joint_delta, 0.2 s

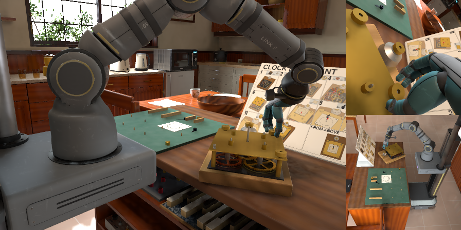R joints 33 45 -2 79 45 61 -112, 525 -184 98, 4 -3 -100, 61 80 0, 31, tips 13 18 104, 21 61 105, 6 61 105. Torso joints 594. Base. Camera -145 -499 323, 65 71 -26, 74 -67 1

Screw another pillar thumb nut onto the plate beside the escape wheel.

R500500500501500499499499t500501500i499498500m500498500 B500500500
